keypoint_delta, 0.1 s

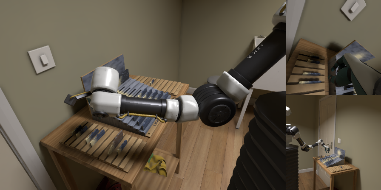R -196 395 533, -2 99 12, -60 -11 80, 4, tips 15 33 125, 16 61 125, 6 44 74, -10 40 66, -21 39 59. Base. Camera 1354, -3 52 86, 100 6 0

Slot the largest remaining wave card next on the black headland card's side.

R501532475492501493490503478t500500500i500500500m500500500r500500499l500500500 B500500500
